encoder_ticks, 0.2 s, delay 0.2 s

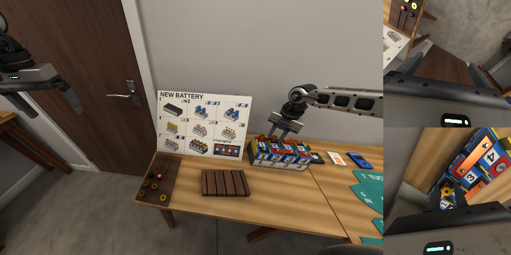R joints 98 69 -117 84 -85 71 70, 445 -451 120, 0 0 -100, -84 -55 0, 31. L joints 106 53 -91 83 -82 103 -149, 490 320 322, 0 0 -100, 0 100 0, 110. Torso joints 456. Base. Camera 122 -14 535, 73 -13 -67, -17 -98 0
3167,2831,719,2998,1086,2861,2842,31,3254,2646,1013,2987,1118,3218,351,110,456,0,0,2048

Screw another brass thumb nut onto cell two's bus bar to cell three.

3194,2842,732,3027,1080,2898,2841,31,3254,2646,1013,2987,1118,3218,351,110,456,0,0,2048
